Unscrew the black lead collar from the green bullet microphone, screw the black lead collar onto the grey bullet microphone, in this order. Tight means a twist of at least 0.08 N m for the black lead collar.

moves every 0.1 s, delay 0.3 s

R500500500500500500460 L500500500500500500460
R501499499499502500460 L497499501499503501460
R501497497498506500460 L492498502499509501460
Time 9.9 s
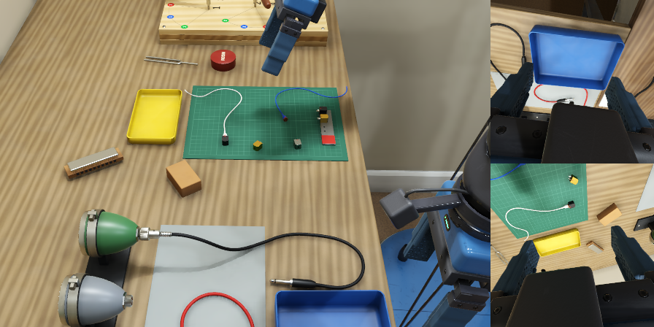C544 R508638451462591485503485401094e604601484 L548638337482598499494498400094e619603385

R502495495496512499460 L486496503498516502500
R504493493493517499470 L480494505496523504500
R505492491492521499500 L475492507494529506500
R506491489491524499500 L471491509493533506500
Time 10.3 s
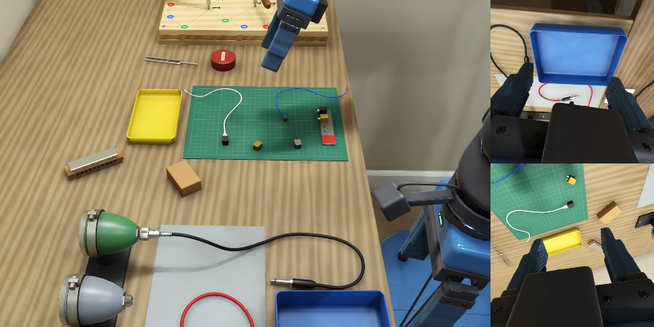C544 R508637450461591486493482402055e605601484 L544637338480598500481496402094e617603384

R506490489489525499500 L469490511493535507463
R506490490488526499500 L469489512493536507500
R506490490488526499500 L470489514492535507500
R507490490488525499500 L470488515491535508500
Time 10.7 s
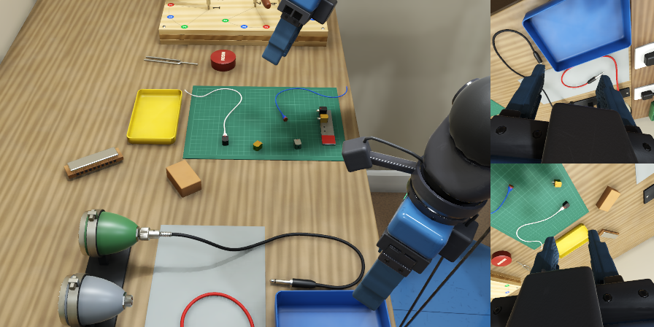C544 R511633446458590487459468414040e606601484 L531634341472596502438483424053e612603380

R507489490488525499500 L471488517491535508500
R507489490488525500500 L472487518490534508500
R508489490487525500500 L472486519490534509500
R508489491486525499500 L473486520490534509500
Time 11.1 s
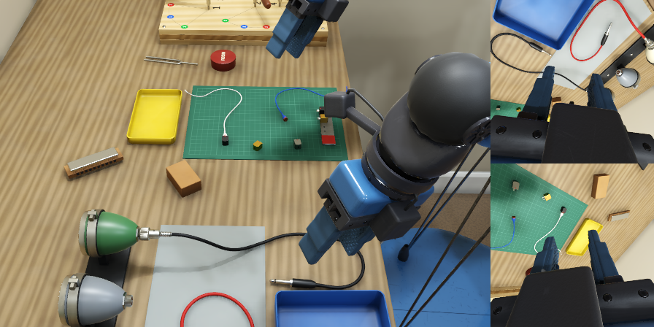C544 R514628441454588488430456444040e608601483 L518629348464593507410467470044e606602378

R508489491486525499500 L473486521489534509500
R508489491486525500500 L474486522489533510500
R508489491485525500500 L475485523489533511500
R508489491485525500500 L476484524488533511500
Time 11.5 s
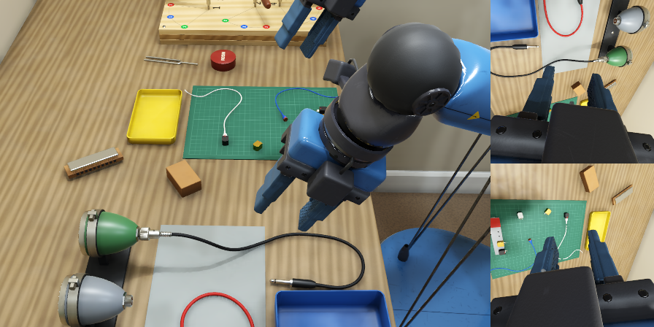C544 R517623437450586489415449484040e610602483 L505623357457589513414455524044e600601376

R508489492484525500500 L476484526488532511500
R509489492484524500500 L477483527488532512500
R509488492484524500500 L479483528487532513500
R509488492483524500500 L480483529487531513500
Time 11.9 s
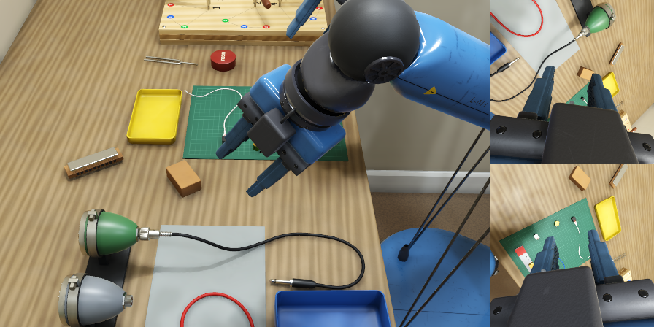C544 R521618433446583489418451529040e612602482 L494616368451585520446452570044e593600376

R509489493482524500500 L480482529487530513500
R509489493482524499500 L481481530487530514500
R510489493482523499500 L483481532487530515500
R510488494482523500500 L484481532487530516500
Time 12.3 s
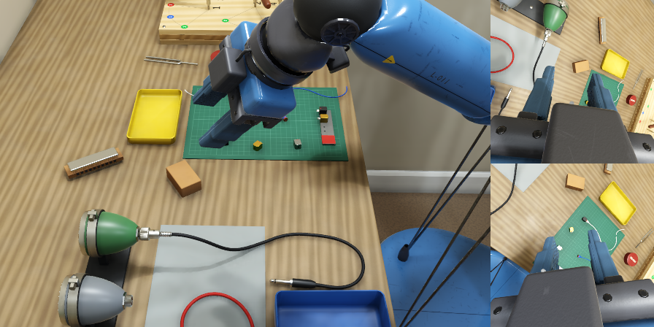C544 R525613430442581488437464568040e613602483 L485608380446580528495464593044e586598377

R509489495483521500500 L486482529489527515500
R507491495485517499500 L490485525490522512500
R505494496489513499500 L493488519492516509500
R504495498492509500500 L495492513495511507500
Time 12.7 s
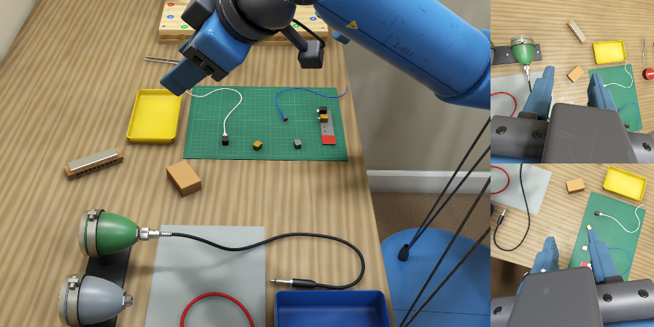C544 R529608427438578487465487593040e615602483 L477600394444573538543487589044e580595379

R502497499495505500500 L497495507498506504500
R501499499
hold
L501500500500500500500
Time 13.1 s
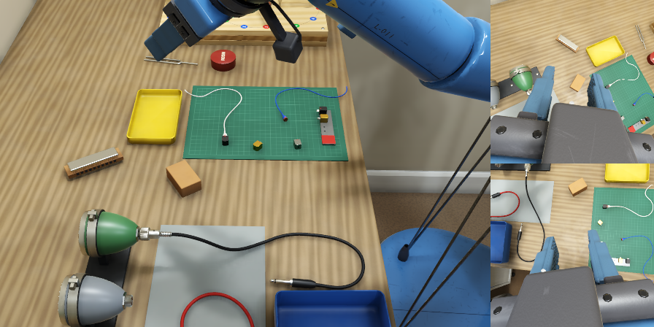C544 R531606426437577486479500598040e616602483 L475596400443571542559500580044e577594380

hold
B500503501
B500512505
L500500499 B499524509
B498534513
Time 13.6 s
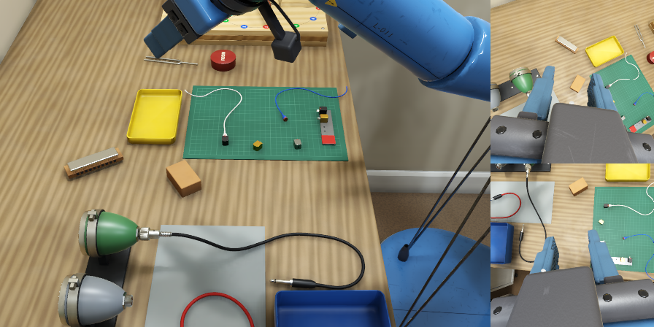C544 R531606426437577486479500598040e615602482 L475596400443571542560500580044e577594380

R500500493 B498541516
B498546518
B498547518
B498544517
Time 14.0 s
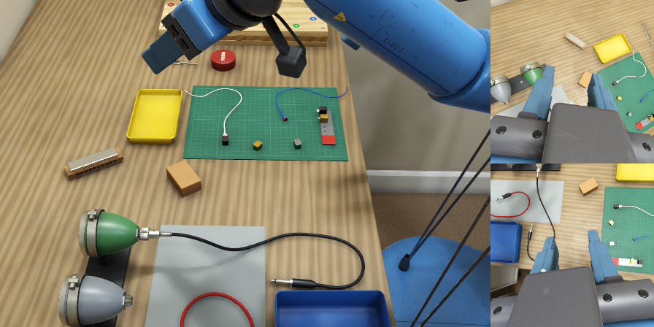C544 R531606412438577484476501597040e614602468 L476596385442571540557500582044e579594364

B499538515
B499531512
B499521508
B499510504
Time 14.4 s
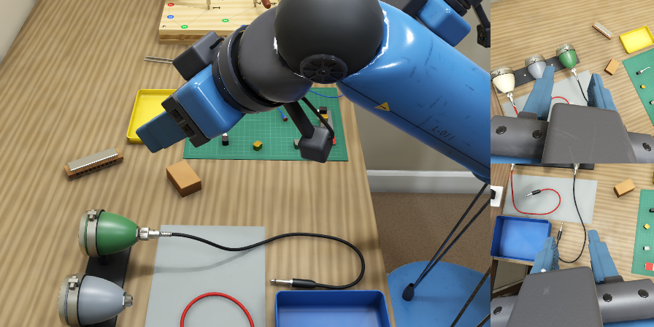C544 R533606384439577481471500596040e612602447 L479597353440571537552499585044e583594341

hold
hold
hold
hold
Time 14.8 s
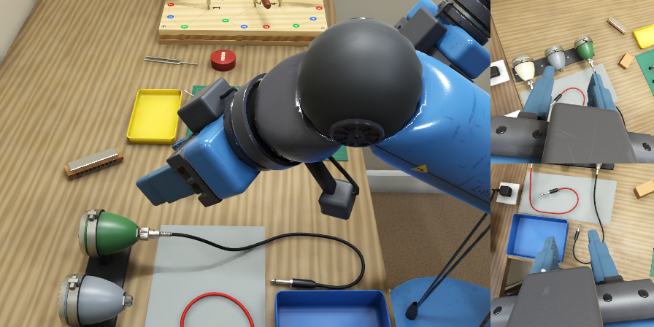C544 R534606374439577480469500595040e611602440 L480597342439571536551499586044e584594334

hold
hold
hold
L500499501
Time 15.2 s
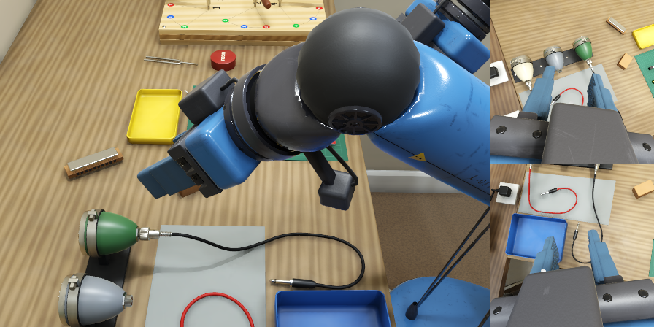C544 R533606376439577480469500595040e611602441 L480596344439571536551500586044e584594335

hold
hold
R500502500 L500502500
R500506499e500507500 L500507499e500507500
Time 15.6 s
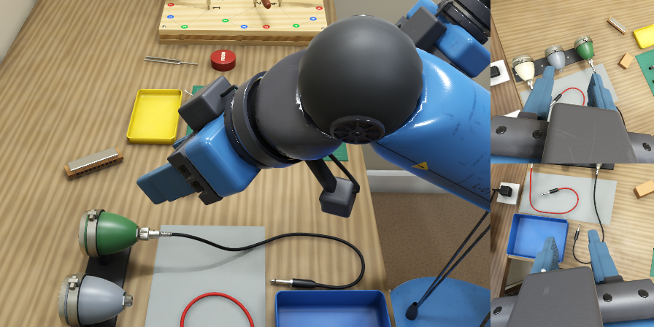C544 R534606375439577480469500595040e611602441 L480596343439571536551500586044e584594334

R500512499e500513499 L501512499e500513500
R500516500e500518500 L501516500e500518500
R500520500e501520501 L500521500e501520500
R500525501e502521502 L500525501e502521500
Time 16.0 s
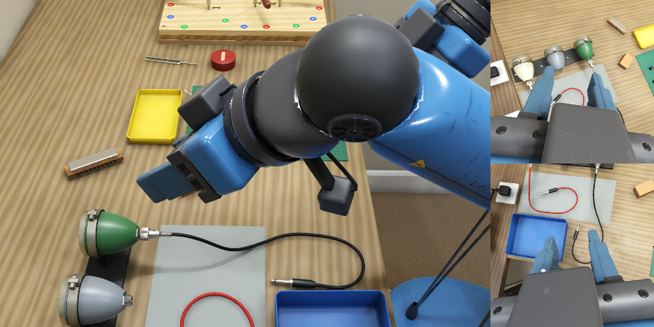C544 R534608375439577480469500595040e612605441 L480599344439571536551500586044e585597335

R500524500e502520502 L500524500e502521500
R500521500e501520501 L500521500e500520500
R501520500e500520500 L500519500e500520500
R501520500e500520500 L500519500e500520500
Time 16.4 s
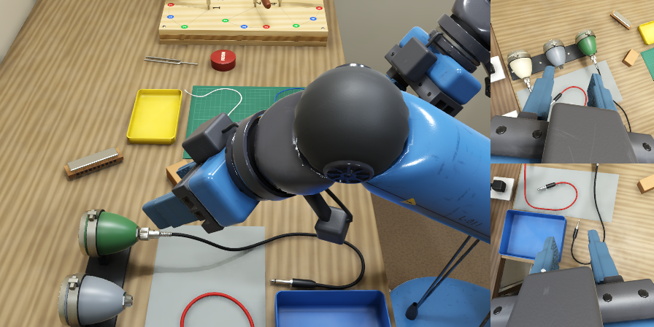C544 R533618375439577480469500595040e612614441 L480609344439571536551500586044e585606335

R500518500e500520500 L500518500e499520500
R500519500e500520500 L500519500e500520500
R500519500e500520500 L500519500e500520500
R500519500e500520500 L500519500e500520500
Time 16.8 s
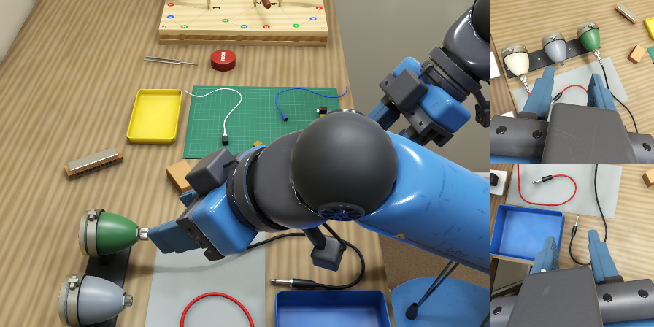C544 R534628375439577480469500595040e612623441 L480618344439571536551500586044e585615335

R500520500e500520500 L500520500e500520500
R500520500e500520500 L500520500e500520500
R500520500e500520500 L500520500e500520500
R500519500e500520500 L500519500e500520500
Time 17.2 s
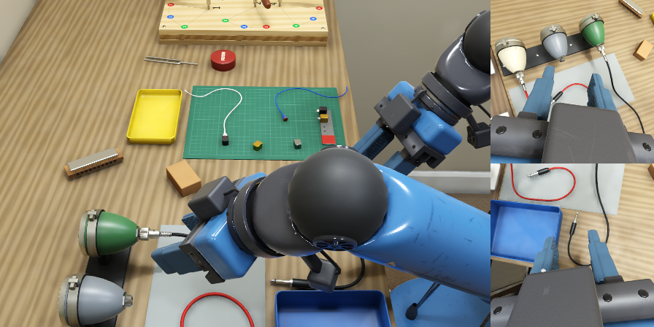C544 R533636375439577480469500595040e612632441 L480627344439571536551500586044e585624335

R501518500e500520500 L500518500e500520500
R501519500e500520500 L501519500e500520500
R500520500e500520500 L501519500e500520500
R500520500e500520500 L500519500e500520500
